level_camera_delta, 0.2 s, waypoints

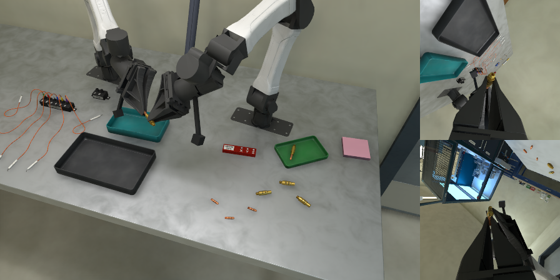R -176 581 649, 54 3 -84, 67 58 46, 5. L -143 574 613, -85 51 10, -51 -78 -36, 11. Camera 763, 0 73 69, 100 0 0

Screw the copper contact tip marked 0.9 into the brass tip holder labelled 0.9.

R502501500524502462495 L500500500500500500495
